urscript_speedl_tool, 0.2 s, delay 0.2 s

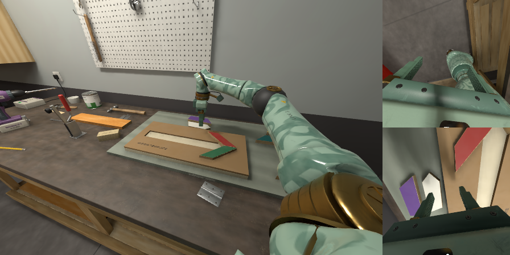R 56 320 595, 1 100 -1, -19 0 -98, 62. L -421 202 -105, 0 100 0, 73 0 68, 110. Base. Head -43 31. Camera 416, 0 52 85, 100 0 0

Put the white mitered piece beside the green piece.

speedl(in_tool([-0.032, -0.045, 0.036, 0.00, 0.01, 0.16]), a=5) # right
rq_move(112) # right
speedl(in_tool([0.000, 0.000, 0.000, 0.00, 0.00, 0.00]), a=5) # left
rq_move(0) # left
set_base([0.000, 0.000, 0.00])
set_head([0.00, 0.00])
